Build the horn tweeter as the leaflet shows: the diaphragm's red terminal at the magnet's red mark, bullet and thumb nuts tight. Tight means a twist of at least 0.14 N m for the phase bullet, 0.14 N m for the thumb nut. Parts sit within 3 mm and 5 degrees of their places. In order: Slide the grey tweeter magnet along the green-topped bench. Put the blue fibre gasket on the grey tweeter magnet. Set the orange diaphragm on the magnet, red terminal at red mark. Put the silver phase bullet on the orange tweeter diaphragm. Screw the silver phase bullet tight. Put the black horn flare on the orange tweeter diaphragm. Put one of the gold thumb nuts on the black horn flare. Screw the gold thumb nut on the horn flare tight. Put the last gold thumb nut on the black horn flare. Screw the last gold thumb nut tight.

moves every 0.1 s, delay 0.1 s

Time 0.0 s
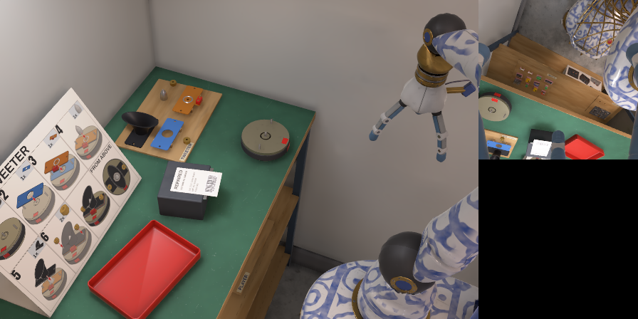C548 R592713462501600501459501409142t500418647i571541647m429541647e612647382

hold
R496504500
R490510499
R480519498
R470528497
R464535497
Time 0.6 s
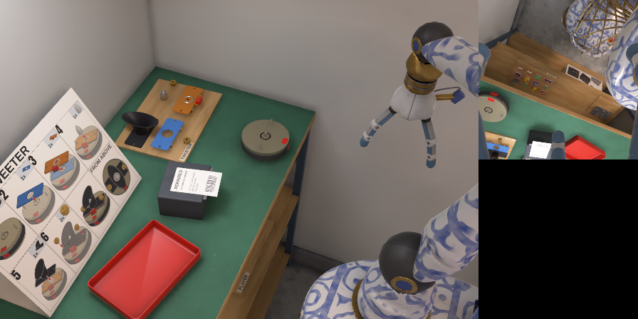C548 R585721462501600500459501409142t500418647i571541647m429541647e609646384

R461538496
R459539496
R459539496
R460539496
R462537496
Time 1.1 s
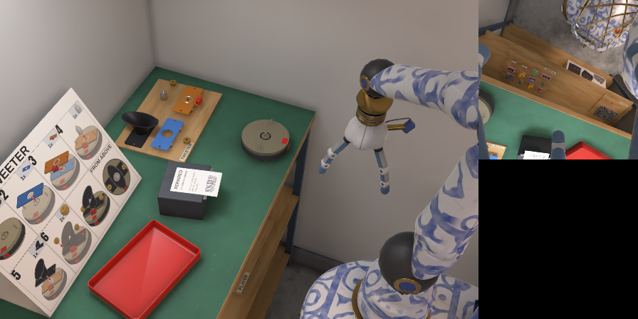C548 R562744459501600500459501409142t500418647i571541647m429541647e593642393

R468531497
R477523499500501501500
R487513500
R494505500
hold
